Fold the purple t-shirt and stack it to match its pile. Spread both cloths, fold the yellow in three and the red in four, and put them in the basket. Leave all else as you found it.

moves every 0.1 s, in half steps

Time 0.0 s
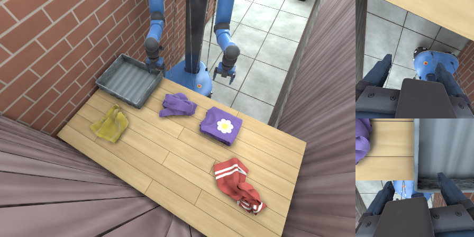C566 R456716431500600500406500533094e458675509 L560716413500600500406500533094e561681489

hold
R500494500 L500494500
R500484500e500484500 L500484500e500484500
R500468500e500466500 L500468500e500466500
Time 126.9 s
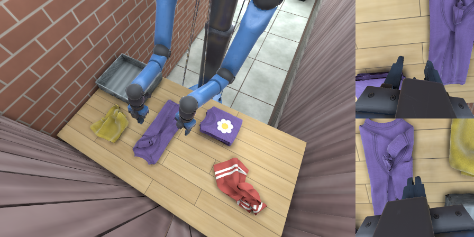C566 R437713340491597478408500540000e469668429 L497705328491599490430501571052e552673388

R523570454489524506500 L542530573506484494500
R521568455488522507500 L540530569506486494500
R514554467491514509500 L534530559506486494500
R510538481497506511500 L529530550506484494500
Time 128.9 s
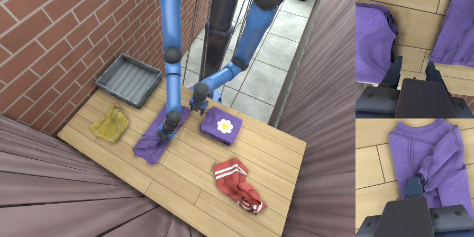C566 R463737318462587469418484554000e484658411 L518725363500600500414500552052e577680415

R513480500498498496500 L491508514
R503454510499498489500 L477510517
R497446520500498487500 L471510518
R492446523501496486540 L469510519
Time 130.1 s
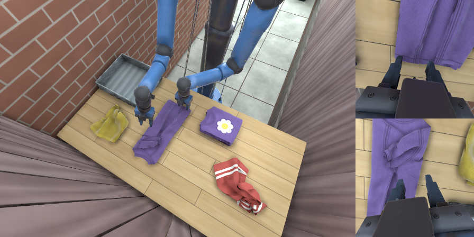C566 R443715341492597475401496517045e472670430 L497732377500600500414500552052e570680411

R445476550511472492500 L462510523
R450476547511474492500 L463510520
R470484528507484496500 L477506512
R490496510
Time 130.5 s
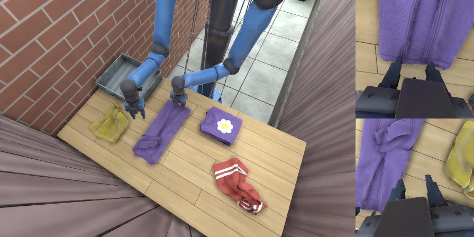C566 R434711349500598480400500501045e467670432 L491734380500600500414500552052e565679410

hold
L503500501
hold
hold
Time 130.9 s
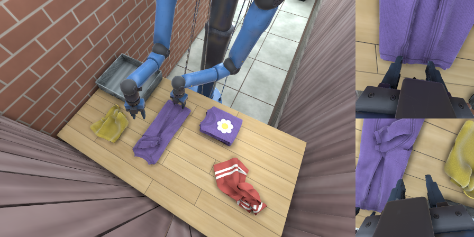C566 R434711349499598481400499501045e467670432 L491734380500600500414500552052e565679410

L500522500
L500540500
L502530499
hold
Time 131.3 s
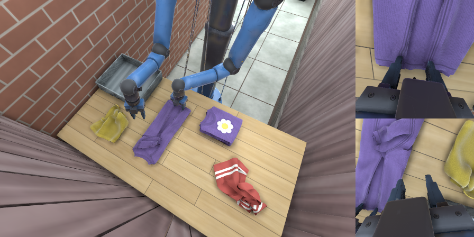C566 R434711349499598481400499501045e467670432 L491740380500600500414500552052e565679410

hold
hold
L501500502
L501504502
L500508500
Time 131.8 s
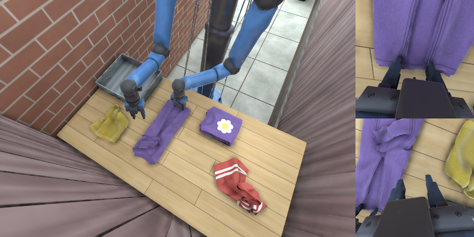C566 R434711349499598481400499501045e467670432 L491740380500600500414500552052e565679410

L500512500
L500512500
L500510500
L500500500
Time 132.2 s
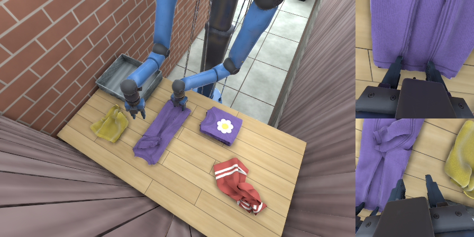C566 R434711349499598481400499501045e467669432 L491741380500600500414500552052e565679410

hold
hold
hold
hold
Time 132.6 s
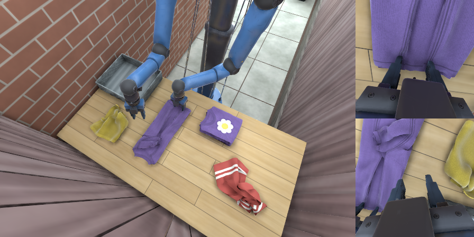C566 R434711349499598481400499501045e467670432 L491741380500600500414500552052e565679410

hold
L503500505
L509502516
L514502526500498500500
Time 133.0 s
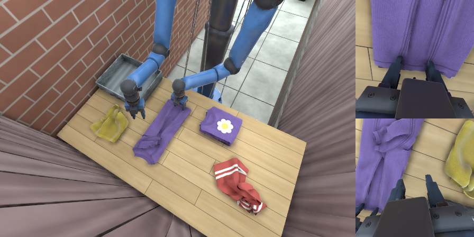C566 R434711349499598481400499501045e467670432 L491741381500600500414500552052e566679411

L516502530
L518502529
L518502529
L516502530
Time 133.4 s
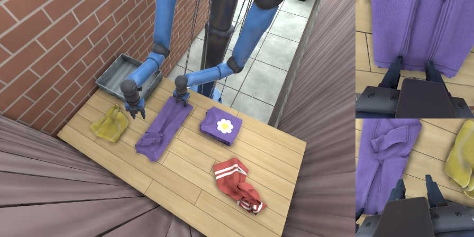C566 R434711349499598481400499501045e467670432 L495741388499600500414500551052e571680413

L516504530
L517504532
L519502531
L519502531
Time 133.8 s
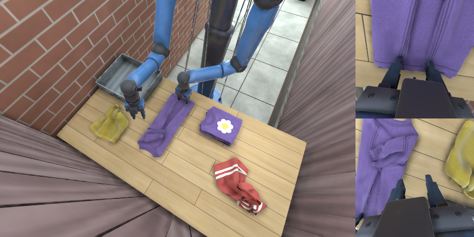C566 R434711349499598481400499501045e467670432 L498741394499600500414500551052e576680415

L519504531
L514502526
hold
hold
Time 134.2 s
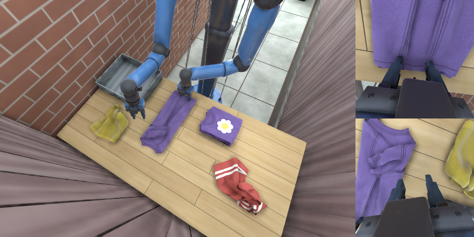C566 R434711349499598481400499501045e467670432 L501741399499600500414500551052e580680415

hold
hold
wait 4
R499490498502490504497 L502482499499500498490
R498480496502482508500 L503460496
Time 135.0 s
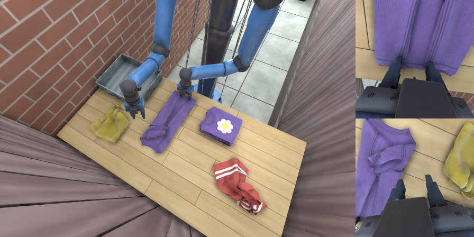C566 R434709349498598481400497496045e467669431 L501739399500600500414500551052e580680415

R497476495502478508500 L499448494
R497476495504478507500 L498448488500502500500
R499480494504480507500 L493452463496514500500
R498484492503482505500 L488454436491528500500
